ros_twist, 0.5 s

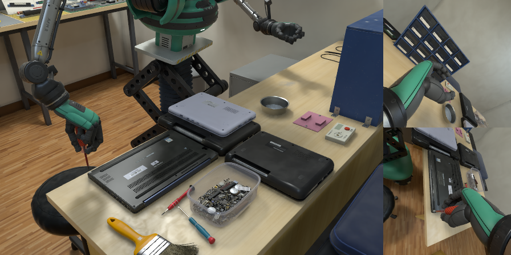R 135 -634 98, -7 -16 -98, 73 67 -16, 10, tips 16 32 124, 24 58 125, 6 56 125, -10 43 56, -22 42 51. L 363 211 207, 37 -93 -2, -93 -36 -3, 42, tips 15 -18 124, 23 -75 126, 6 -75 125, -10 -40 66, -21 -39 60. Base. Camera 764 -1092 584, -47 72 -51, 84 54 -2

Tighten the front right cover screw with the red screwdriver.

right_twist: {linear: {x: -0.006, y: 0.004, z: -0.001}, angular: {x: -0.01, y: -0.02, z: 2.10}}
right_gripper: {position: 0.001}
right_thumb: {thumb_x: 0.000, thumb_y: 0.000, thumb_z: 0.000}
right_index: {index_x: 0.000, index_y: 0.000, index_z: 0.000}
right_middle: {middle_x: 0.000, middle_y: 0.000, middle_z: 0.000}
right_ring: {ring_x: 0.000, ring_y: 0.000, ring_z: 0.000}
right_little: {little_x: 0.000, little_y: 0.000, little_z: 0.000}
left_twist: {linear: {x: 0.000, y: 0.000, z: 0.000}, angular: {x: 0.00, y: 0.00, z: 0.00}}
left_gripper: {position: 0.042}
left_thumb: {thumb_x: 0.000, thumb_y: 0.000, thumb_z: 0.000}
left_index: {index_x: 0.000, index_y: 0.000, index_z: 0.000}
left_middle: {middle_x: 0.000, middle_y: 0.000, middle_z: 0.000}
left_ring: {ring_x: 0.000, ring_y: 0.000, ring_z: 0.000}
left_little: {little_x: 0.000, little_y: 0.000, little_z: 0.000}
cmd_vel: {linear: {x: 0.000, y: 0.000}, angular: {z: 0.000}}
